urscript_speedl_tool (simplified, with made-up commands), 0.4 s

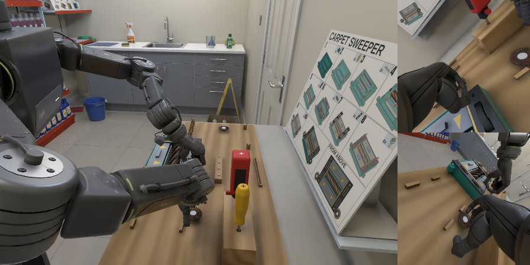R -31 483 503, 0 100 0, -10 0 100, 36, tips 12 6 94, 13 73 95, 5 37 62, -9 34 55, -18 33 50. L -10 469 692, 0 100 1, -100 0 9, 0, tips 14 -33 90, 16 -44 91, 5 -36 59, -8 -35 52, -18 -34 48. Base. Camera 548, 1 44 90, 100 -1 0

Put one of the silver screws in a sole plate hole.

right: speedl(in_tool([0.000, 0.000, 0.000, 0.00, 0.00, 0.00]), a=5)
right: rq_move(141)
right: set_thumb([0.000, 0.000, 0.000])
right: set_index([0.000, 0.000, 0.000])
right: set_middle([0.000, 0.000, 0.000])
right: set_ring([0.000, 0.000, 0.000])
right: set_little([0.000, 0.000, 0.000])
left: speedl(in_tool([-0.073, -0.145, 0.038, 0.00, 0.00, 0.00]), a=5)
left: rq_move(224)
left: set_thumb([0.000, 0.016, 0.001])
left: set_index([-0.003, -0.020, 0.001])
left: set_middle([0.000, 0.000, 0.006])
left: set_ring([0.000, 0.000, 0.005])
left: set_little([0.002, 0.003, 0.005])
set_base([0.000, 0.000, 0.000])
